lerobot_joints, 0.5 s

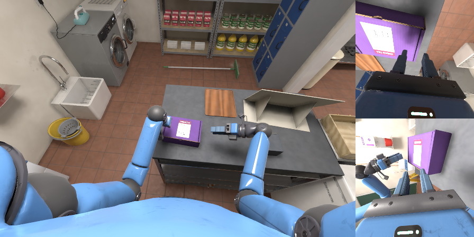R joints 18 7 91 65 -101 168, 498 -146 173, 16 88 -45, 19 -47 -86, 30. L joints -13 6 107 -3 -93 7, 528 126 142, 35 -3 -94, 8 100 0, 40. Torso joints 833. Base. Camera 100 8 866, 55 6 -83, 10 -99 0
{"right_j1.pos": 18.4, "right_j2.pos": 7.3, "right_j3.pos": 91.0, "right_j4.pos": 64.6, "right_j5.pos": -100.9, "right_j6.pos": 168.0, "right_grip.pos": 32, "left_j1.pos": -12.6, "left_j2.pos": 5.8, "left_j3.pos": 107.4, "left_j4.pos": -2.6, "left_j5.pos": -93.1, "left_j6.pos": 7.3, "left_grip.pos": 43, "t1.pos": 833.3, "forward.pos": 0.0, "left.pos": 0.0, "turn_left.pos": 0.0}

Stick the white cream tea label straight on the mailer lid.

{"right_j1.pos": 18.4, "right_j2.pos": 7.4, "right_j3.pos": 91.0, "right_j4.pos": 64.6, "right_j5.pos": -100.9, "right_j6.pos": 168.0, "right_grip.pos": 32, "left_j1.pos": 3.8, "left_j2.pos": 2.4, "left_j3.pos": 111.4, "left_j4.pos": 3.6, "left_j5.pos": -88.7, "left_j6.pos": -7.7, "left_grip.pos": 43, "t1.pos": 833.3, "forward.pos": -0.1, "left.pos": 0.0, "turn_left.pos": 0.0}
